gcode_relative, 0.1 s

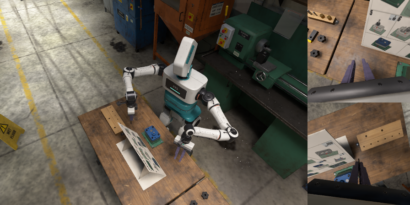R 520 -103 1074, -1 -4 -100, -66 -75 4, 5. L 489 342 1001, 34 8 -94, 22 -98 0, 26. Base. Camera 1111 630 2310, -50 -44 -75, -69 72 4

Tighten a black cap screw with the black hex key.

T1 G91 G1 X-7.1 Y11.8 Z0.0 A0.8 B0.6 C11.6 S0.0
